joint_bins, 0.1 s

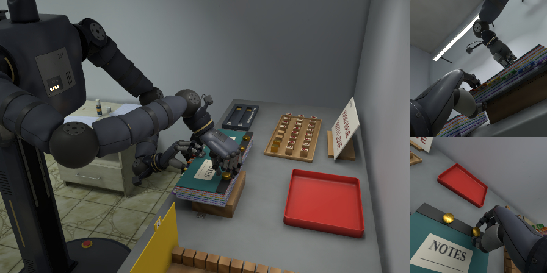R joints 73 14 -83 83 38 -80 75, 619 4 893, -1 1 -100, 100 -7 -1, 14, tips 14 26 124, 15 67 125, 7 44 65, -10 42 58, -22 41 52. L joints 28 32 -90 92 -88 -90 120, 501 114 848, 99 2 -17, -17 -1 -99, 34, tips 15 -21 124, 23 -71 125, 6 -71 125, -11 -43 55, -22 -42 51. Torso joints 684. Base. Camera 846 -816 1433, -29 84 -45, 95 32 -2

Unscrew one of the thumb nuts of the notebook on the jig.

127 121 130 120 125 115 144 31 128 130 128 128 129 128 128 128 132 128 127 131 128 127 131 128 128 128 128 128 128 128 53 128 128 128 128 128 128 128 128 128 128 128 128 128 128 128 128 128 128 128
